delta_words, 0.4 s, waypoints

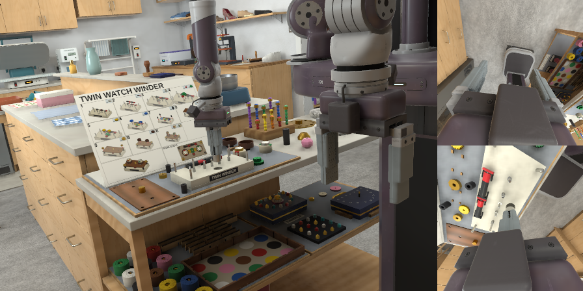R -39 308 1086, 0 100 0, 94 0 -35, 4. L 170 206 497, 0 100 0, -60 0 80, 94. Base. Camera 401, -3 26 96, 99 10 0

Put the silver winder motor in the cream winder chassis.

R left 1 down 13 near 3 ccw 1 close 4 L away 1 tipaway 0
